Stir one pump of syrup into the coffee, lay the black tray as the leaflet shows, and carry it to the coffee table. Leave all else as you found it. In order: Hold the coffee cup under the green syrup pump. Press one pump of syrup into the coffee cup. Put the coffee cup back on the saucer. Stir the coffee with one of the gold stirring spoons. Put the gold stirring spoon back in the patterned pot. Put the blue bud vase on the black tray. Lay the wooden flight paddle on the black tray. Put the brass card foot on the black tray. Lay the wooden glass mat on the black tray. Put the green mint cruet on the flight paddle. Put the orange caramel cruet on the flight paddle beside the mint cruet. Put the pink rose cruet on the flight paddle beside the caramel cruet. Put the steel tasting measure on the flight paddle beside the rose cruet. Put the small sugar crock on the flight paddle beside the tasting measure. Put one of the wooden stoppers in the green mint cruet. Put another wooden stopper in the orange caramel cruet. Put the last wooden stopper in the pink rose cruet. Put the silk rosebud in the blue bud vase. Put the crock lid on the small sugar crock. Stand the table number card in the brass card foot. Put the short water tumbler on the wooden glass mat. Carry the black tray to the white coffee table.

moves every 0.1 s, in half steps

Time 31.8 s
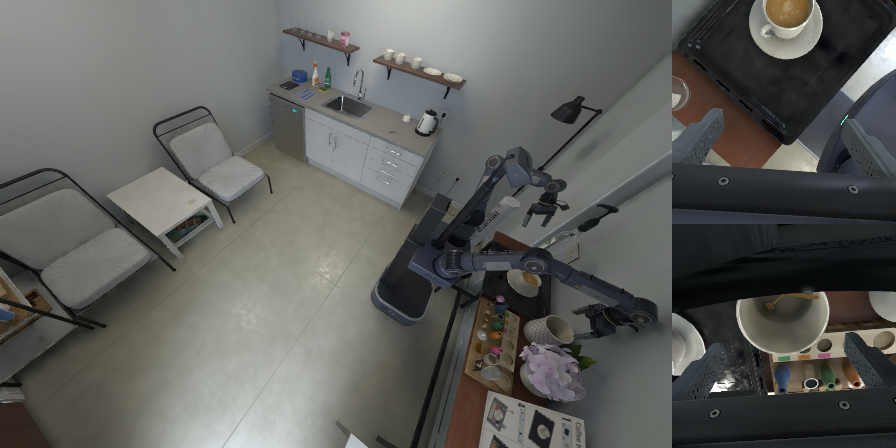C552 R782735312496600503445500416110e729691364 L795723437503591459400500494110e760691529

hold
hold
hold
R495500503
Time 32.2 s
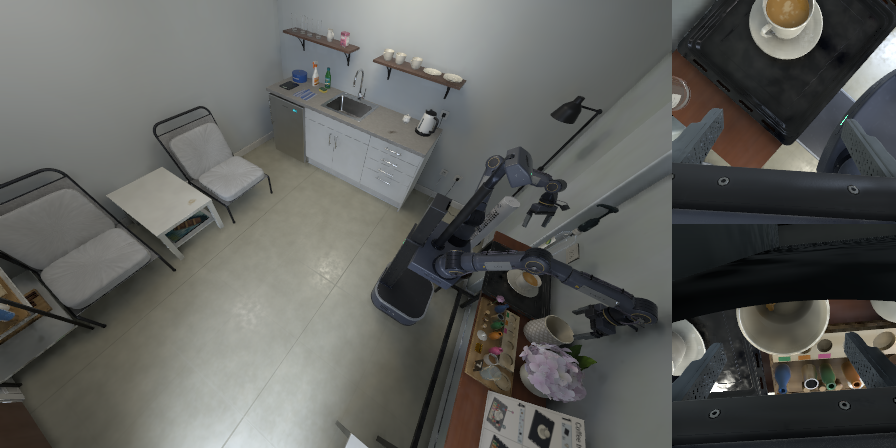C552 R782735312496600503445500416110e729691364 L795723437503591459400500494110e760691529

hold
hold
hold
R501508498495512497460
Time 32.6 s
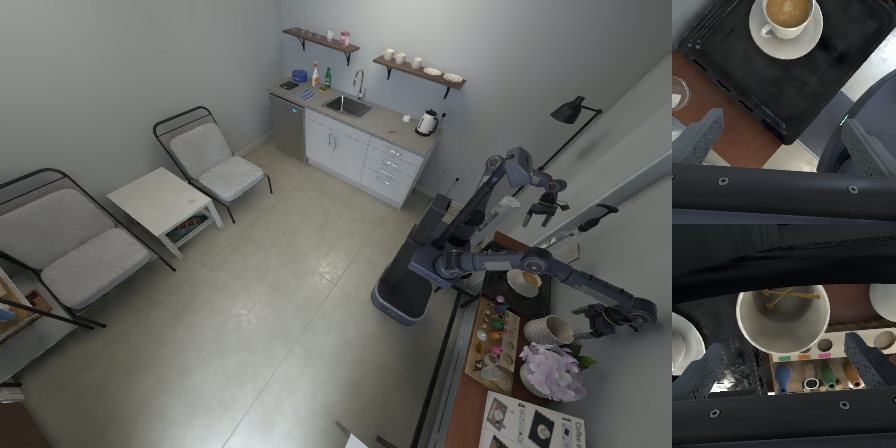C552 R782735312496600502444500417110e728690364 L796723437503591459400500494110e760691529

R503516495491524494460
R503520495490530491460
R502522492488532491460
R502524492488534491460
